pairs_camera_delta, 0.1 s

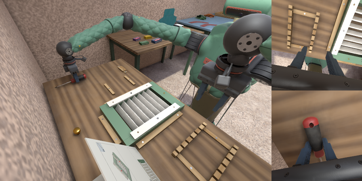R -404 -78 836, -2 74 67, 60 55 -59, 31. L 239 38 409, -3 74 67, -61 -54 58, 51. Camera 532, 3 -75 -67

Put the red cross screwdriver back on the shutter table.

R: position x=+1 y=+6 z=+5 rotation rx=-0.1 ry=+0.0 rz=+0.1 grip=-9 | L: position x=+1 y=+0 z=+0 rotation rx=+0.0 ry=+0.0 rz=+0.1
